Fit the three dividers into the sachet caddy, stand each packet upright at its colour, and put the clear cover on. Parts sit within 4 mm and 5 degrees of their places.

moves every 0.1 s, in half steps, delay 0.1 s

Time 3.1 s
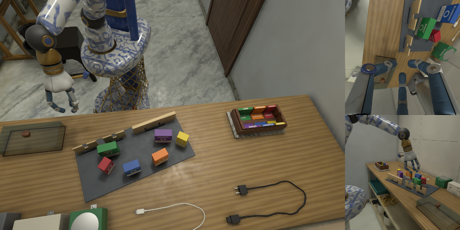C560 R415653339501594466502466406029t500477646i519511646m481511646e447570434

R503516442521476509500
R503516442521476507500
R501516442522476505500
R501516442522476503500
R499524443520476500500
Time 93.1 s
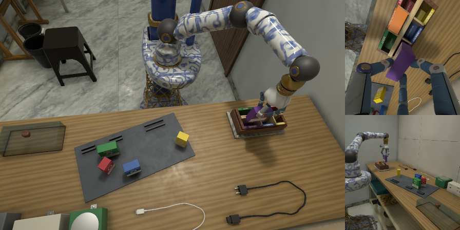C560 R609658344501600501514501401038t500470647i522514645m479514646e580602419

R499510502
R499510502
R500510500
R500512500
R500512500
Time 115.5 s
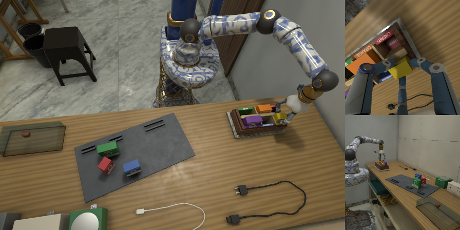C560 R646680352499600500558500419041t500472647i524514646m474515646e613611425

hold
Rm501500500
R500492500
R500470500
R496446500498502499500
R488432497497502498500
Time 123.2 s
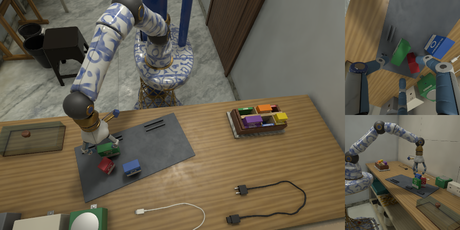C560 R446671312499600498527499404066t500459647i535520646m464521646e476583386

hold
hold
hold
hold
R502516501502498501500
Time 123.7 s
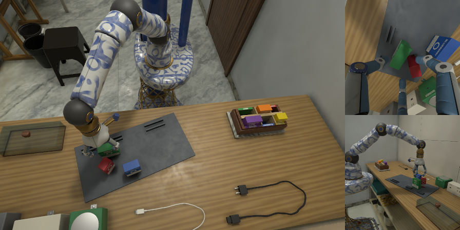C560 R446674312500600500527500404066t500459647i535520646m464521646e475586384

R503532499
R501540498
R500536500
R499534502
R500528500
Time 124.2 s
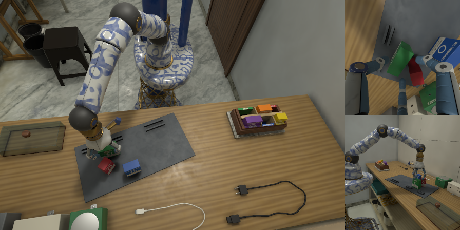C560 R447683312500600501528501404066t500459647i535520646m464521646e475588381

R500516500
hold
R500500500
Rt500503500i498499500m502499500
Rt500505500i496498500m504498500
Rt500505500
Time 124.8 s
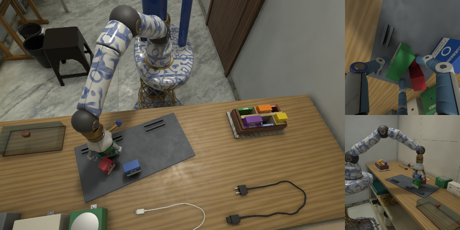C560 R447686312500600501528501404065t500459647i535520646m465520646e474590380

Rt500505500i496498500m504498500
Rt500505500i496498500m504497500
Rt500505500i496498500m504497500
Rt500505500i496498500m504498500
Rt500505500i496498500m504498500
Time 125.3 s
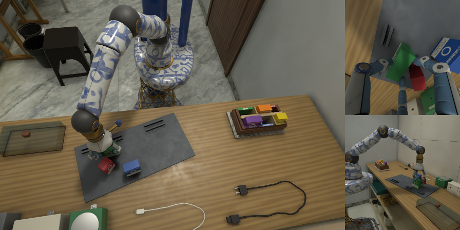C560 R447686312500600501528501404051t500468647i529517646m471517646e474590381

Rt500499500i496497500m504498500
Rt500499500i501500500m504497500
Ri501500500m504497500
Rm504497500
Rt500504499i496498499m502498499
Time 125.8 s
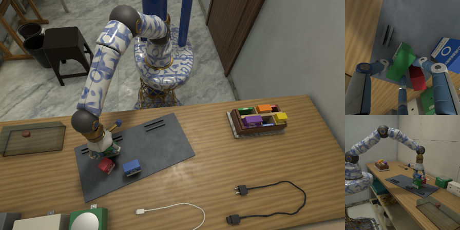C560 R447686312500600501528501404046t500468647i527516647m475515647e474590381

Rt500508497i492495497m506496497
Rt500509497i491494497m507495497
hold
Ri496496499m505494498
Ri498496499m504494498
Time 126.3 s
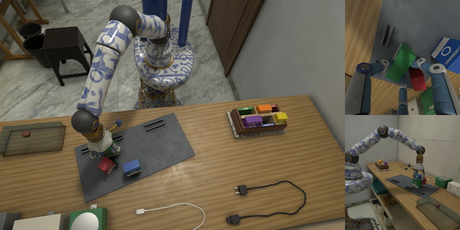C560 R447686312500600501528501404038t500470646i521514645m479514646e474590380

Rt500507498m503494498
R500496500
R500476500
R500452500
R502438501i499495499m503493498
R502434501
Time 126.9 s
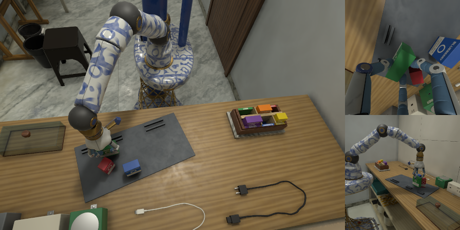C560 R447679312499600501528501404038t500469646i522514645m479514646e475588382

R500432500
R499432502
R500432500500498500500
R506432501500496500500t500508498i499495499m502493498
R524436507496488500500
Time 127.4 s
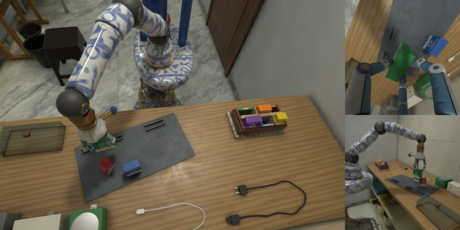C560 R447660312499600500529501404038t500469647i522513645m479513646e477582386

R540444515491480499500
R554464519488472497500
R560480520488468497500i500496499
R560490520487468499500
R554492519487472499500
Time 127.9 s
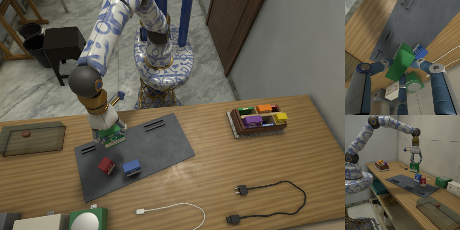C560 R461651316502599490551490415038t500469647i522513645m479512646e482571399

R542494516491478499500
R527496509496486500500
R514498504498494499500
hold
hold
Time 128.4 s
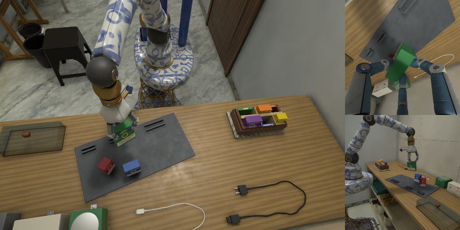C560 R467650318503599485561486422038t500469647i522513645m479512646e484568404

Rt500509497i501495500
R502498501498498499500
R515496507496492500500
R531496511493484500500i494497498m505497498
R548494517489474503500
R560492520485468502500
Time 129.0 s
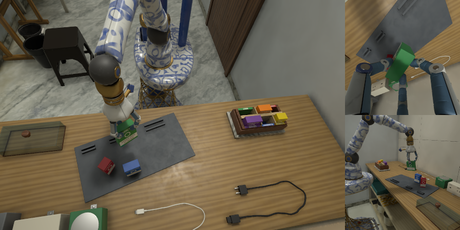C560 R471650319505598483565484426038t500469647i522513646m480513645e485566406

R565490523484468504500
R567490524484468504500t500507498i497495498m504494498
R567490521484466504500
R565490523482466506500
R565492523481466508500
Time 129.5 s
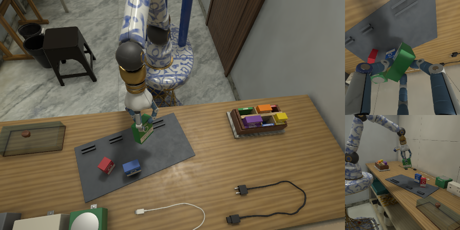C560 R488648324508595470584478451037t500469646i520513645m481514645e491561419

R568492522481468508500
R568492522485468510500i499495499m503494498
R568492522487466511500
R570494523487466511500
R570494523487468511500
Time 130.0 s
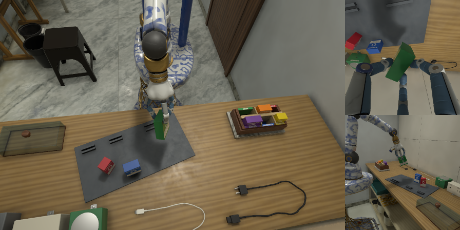C560 R505646329511590459596480482037t500469647i521513645m481513645e497558431

R570496523489468514500
R570496523491466515500
R571496522492466516500t500508498m502493498
R570496523492466516500
R571498522495466516500
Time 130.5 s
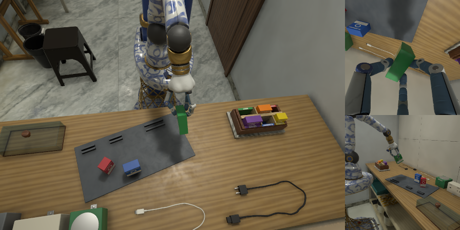C560 R524644335513588453599493514037t500469647i521513645m481513645e501558438

R573498523497468517500
R573500523499468518500
R570500523499466518500
R569502521501466517500
R569502521503468518500
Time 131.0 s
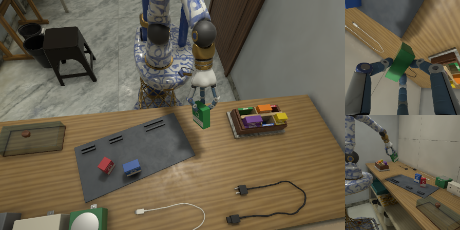C560 R545644342512589455588511546037t500468647i521513645m480512645e503558436

R568502520506468517500
R567502521506466517500
R565504520507466516500i497497498m504497498
R566504519509468517500
R566504519511468516500
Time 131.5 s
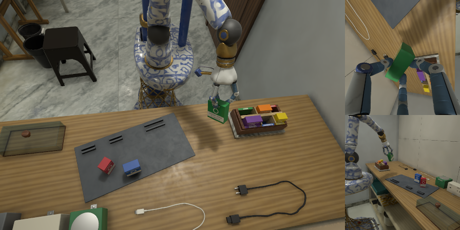C560 R561645347510592462570520569037t500468647i520513645m480513645e504559428

R565504520512466514500
R565504520511466513500m503495498
R565504520511466513500
R565504520512466512500
R566504519512466512500
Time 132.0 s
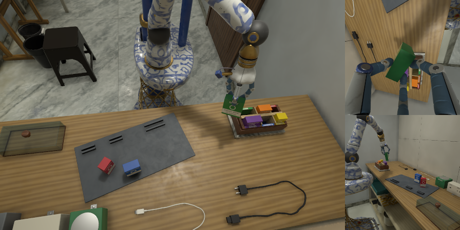C560 R578647352506597475543521588036t500469647i520513645m481514645e510564413

R566504519513466510500i497496499m502494498e538536441
R565506520513466510500e540540445
R563506519512466507500
R563506519512466507500
R564512518512466507500i497497499m503496499
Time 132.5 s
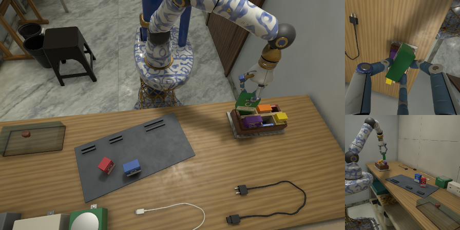C560 R595648357502599487512512599036t500469647i520513645m481513645e521573399

R560520517513468506500
R543534514510476503500
R524544507506486501500
R510530503
hold
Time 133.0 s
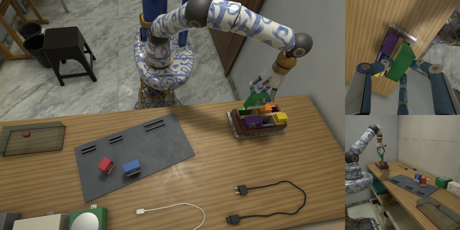C560 R608655361499600497487503599036t500469647i520514645m481514645e533584391

hold
hold
hold
R500500500
R500500500499500502500
R499504502
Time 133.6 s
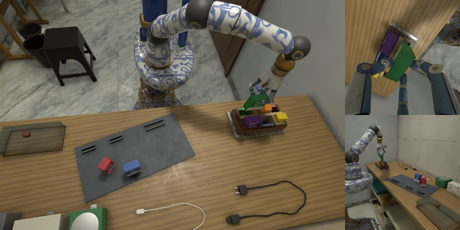C560 R609657362499600497487503599036t500469647i520514645m481514645e533585391

R498506503496500502500i498495499m504495498
R495508504
R498510503
R499510502
R500510500
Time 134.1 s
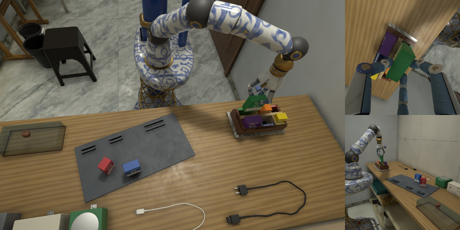C560 R608659362498600495487504599036t500469647i520513645m481514645e533585391

R500510500
R500512500
R500512500
R500510500
R499510502i497497498
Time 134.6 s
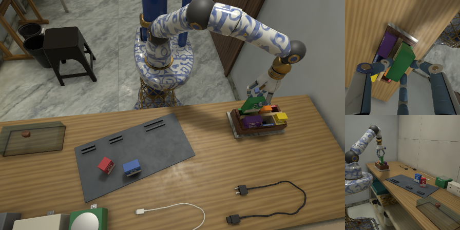C560 R608662362498600496487504599036t500469647i520513645m481514645e533585391

R499512502
R500510500
R500508500
R500508500
R498510499
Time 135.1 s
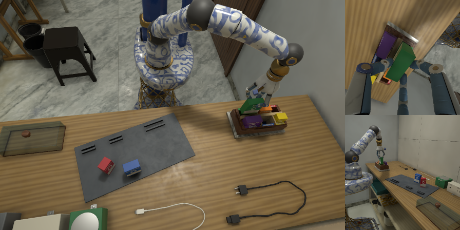C560 R608665362498600496487504599036t500469647i519514645m481514645e534586390

R498510499
R501508498
R503508499
R501508498
R501508498
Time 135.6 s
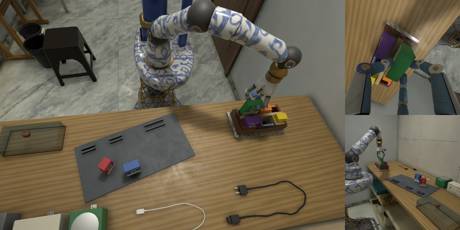C560 R608668362498600496487504599036t500469647i519514645m481514645e534587389

R501508498
R500508500
R500508500i499496499
R500508500
R499510502
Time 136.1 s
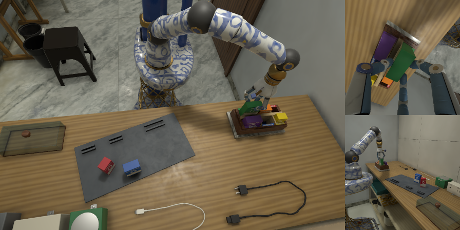C560 R609670362498600496487504599036t500469647i520514645m481514645e535588389

R497510501
R498510499
R500512500
R499512502
R499510502
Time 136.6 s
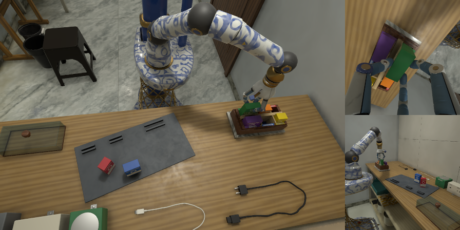C560 R608673362498600496487504599036t500469647i520514645m481514645e535588388

R500510500
R500510500
R500510500
R500510500
R500510500
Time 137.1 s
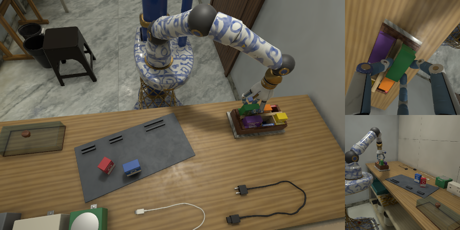C560 R608677362498600496487504599036t500469647i520514645m481514645e535590388

R500512500
R497512501
R497512501
R500510500
R500510500
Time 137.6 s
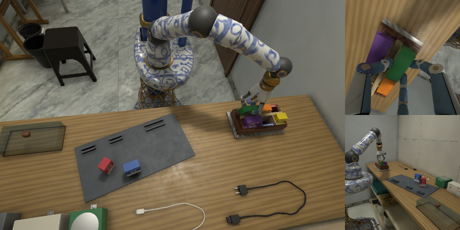C560 R608680362498600496487504599036t500469647i520514645m481514645e536590387

R500510500
R500508500
hold
hold
Ri497496499
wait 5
Rt500504498i498498499m501497499
Rt500501500i500499500m500499500
Rt500499500i501500500m499500500
Rt500499500i502501500m499501500
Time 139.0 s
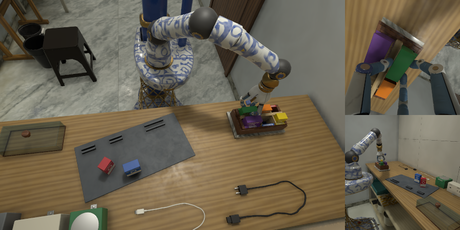C560 R608682362498600496487504599038t500467647i520514645m481514645e536591387

Rt500498500i502501500m498501500
Rt500498500i503501500m497501500
Rt500496500i507503501m492503501
Ri507503501m492503501
Rt500496500i506502501m493502501
hold
R498490499t500497500i502500501
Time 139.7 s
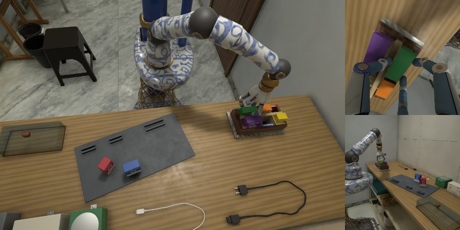C560 R608682362498600495487504599052t500464647i528517646m472517646e536591387

R498468499t500497500
R498450499i501500500m499500500
R498440499500502500500t500501500
R489438496497508501500t500503500
R474442489493516496500t500503500
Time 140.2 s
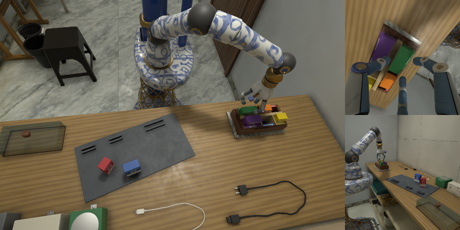C560 R608672362498600495487504599056t500462647i530517646m470518646e534588389

R462450482490524494500
R455464478488528493500
R453478477489530491500
R455484478489528491500
R462486482491524492500
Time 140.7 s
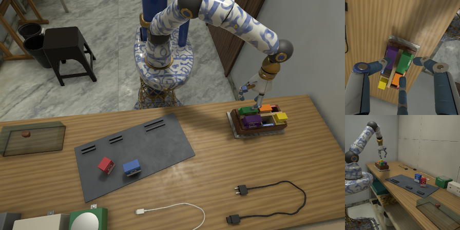C560 R599661357502599487509513599054t500464647i530518646m470518646e525577395

R475490487494516494500
R484494492496510495500
hold
hold
hold
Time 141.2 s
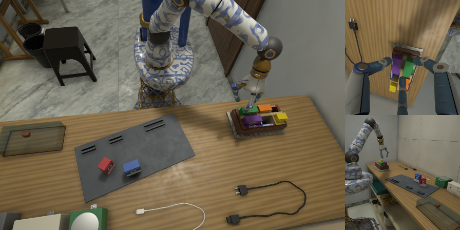C560 R592659354505598481523518596054t500464647i530518646m470518646e519572400

R488496493497508498500t500498500i502501500m497501500
R475490487494516494500t500495500i505503500m495503500
R460486481492524490500t500495500
R453484477489530487500m497502500
R450482475489532484500
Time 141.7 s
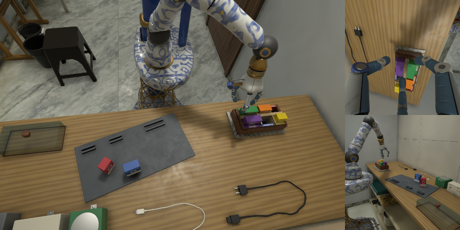C560 R586657350507597475537521591064t500460647i534520646m466520646e514568405

R447480475490532485500
R445482474491532483500
R448482474490530482500
R447484472491530483500
R447484472494532483500
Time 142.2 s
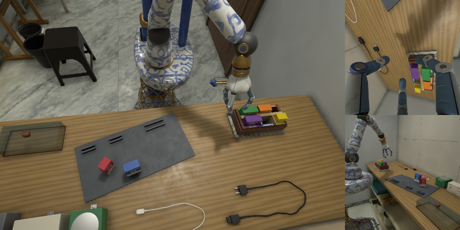C560 R574653344513593464562520576065t500459647i535520646m465520646e508563414

R447486472495532481500
R444486473495532481500
R442488472497532482500
R441490469500532481500
R441494469501532482500
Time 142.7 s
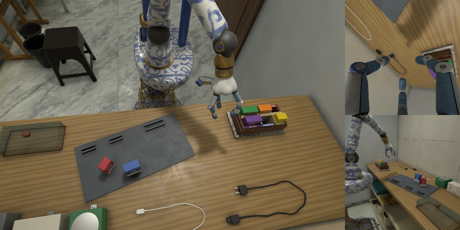C560 R560649337517588456584511554065t500459647i535520646m465520646e504560423

R441494469501532482500
R441496469504532481500
R440498468506532483500
R438500467506532483500
R440502468508532484500
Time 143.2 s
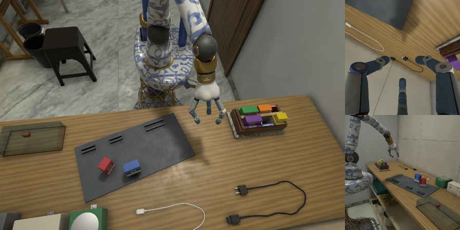C560 R544647328518586453596494527065t500459647i535520646m465520646e501559425

R440502468510532483500
R440504468512532484500
R440508468514532488500
R440510468516532489500
R440512468515532490500
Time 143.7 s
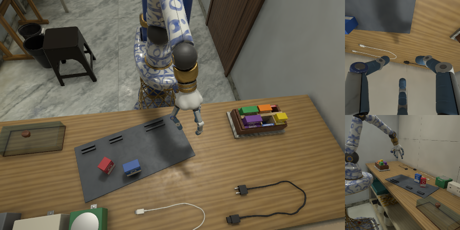C560 R528649320518588456598479496065t500459647i535520646m465520646e497561420

R440512468515532490500
R441514469519530492500
R441516469520530494500
R442518468519532495500
R444518469518532497500
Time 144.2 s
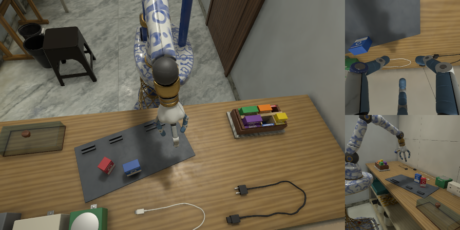C560 R512652312514593467590474465065t500459647i535520646m465520646e493565409

R444518469517532499500
R441518469517532499500
R441518469517534499500
R444518469517534499500
R444518469516532500500
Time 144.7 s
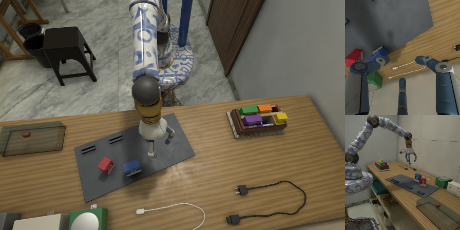C560 R496657305508598480574480436065t500459647i535520646m465520646e490572395

R444518469515532502500
R441518469517534503500
R443522470517534503500
R446532470514532504500
R451542473511528504500
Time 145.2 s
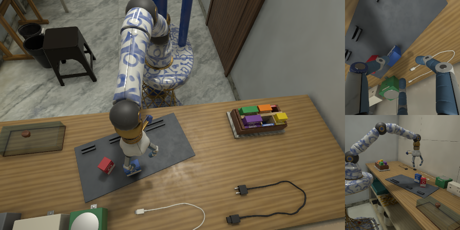C560 R481663297503600494551493415065t500459647i535520646m465520646e487585381

R465548481509520505500
R483548490505510503500
R495532497
R498512499
hold
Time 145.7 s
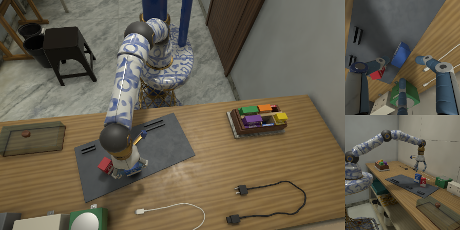C560 R473674293500600501538501407065t500459647i535520646m465520646e485597372

hold
hold
R501516498500502500500
R500532496
R500542496
R501538498499500502500
